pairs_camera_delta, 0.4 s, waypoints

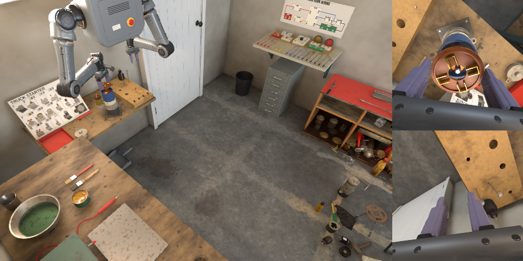R -496 -563 1924, -1 70 72, -87 35 -35, 35. L -655 -332 1714, -2 70 71, -25 69 -68, 84. Base. Camera 1266, 1 -70 -72

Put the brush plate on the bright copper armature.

R: position x=-1 y=+0 z=+0 rotation rx=-0.3 ry=-0.3 rz=-0.4 | L: position x=+0 y=+16 z=+15 rotation rx=-0.2 ry=+1.1 rz=+0.9 grip=-10 | base forward=+0 left=+0 turn_left=+0.0
